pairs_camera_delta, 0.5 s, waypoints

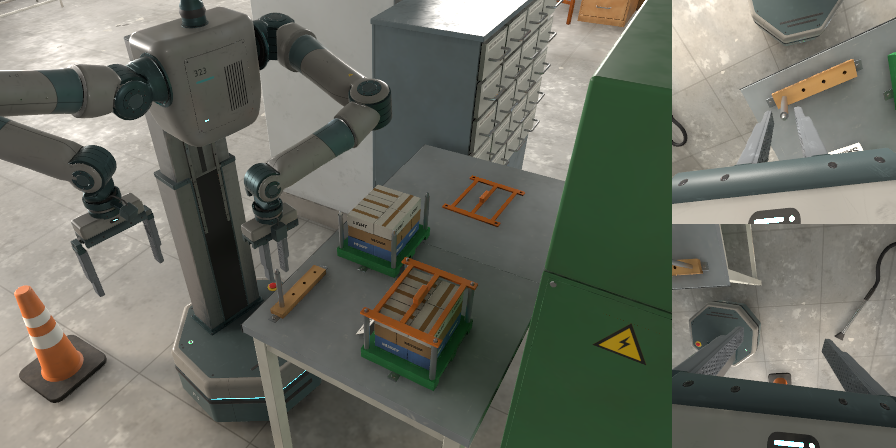R -439 103 1192, 5 79 61, -71 46 -54, 128. L -146 114 1387, 4 79 61, 75 -43 51, 35. Base. Camera 1070, -4 -79 -61

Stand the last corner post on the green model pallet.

R: position x=+0 y=+0 z=+0 rotation rx=-0.1 ry=+0.0 rz=+0.0 | L: position x=+1 y=+19 z=+14 rotation rx=+0.0 ry=+0.3 rz=-0.4
